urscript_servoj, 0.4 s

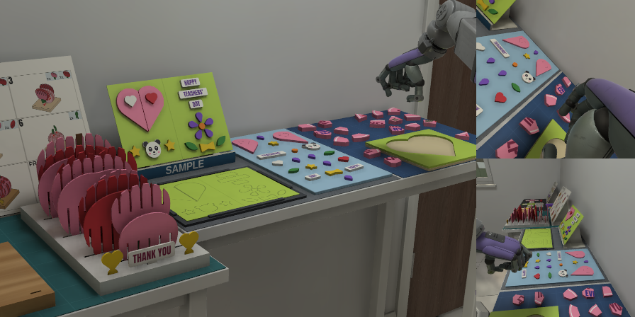R joints 43 101 91 22 -71 -38, 573 -381 144, 0 0 -100, 99 -11 0, 22, tips 16 20 106, 16 77 105, 6 36 87, -9 32 79, -18 33 70. Torso joints 546. Base. Camera -221 1232 601, 58 -75 -33, -78 -62 2
servoj([0.7508, 1.7614, 0.091, 0.3877, -1.2386, -0.6697])
rq_move(195)
set_thumb([0.016, 0.020, 0.106])
set_index([0.016, 0.077, 0.105])
set_middle([0.006, 0.036, 0.087])
set_ring([-0.009, 0.032, 0.079])
set_little([-0.018, 0.033, 0.070])
set_torso([0.546])
set_base([0.000, 0.000, 0.0000])

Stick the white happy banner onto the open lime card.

servoj([0.6327, 1.6575, 0.054, 0.3116, -1.0864, -0.5405])
rq_move(207)
set_thumb([0.016, 0.020, 0.105])
set_index([0.017, 0.075, 0.106])
set_ring([-0.009, 0.031, 0.078])
set_little([-0.018, 0.032, 0.071])
set_base([0.000, 0.000, 0.0001])
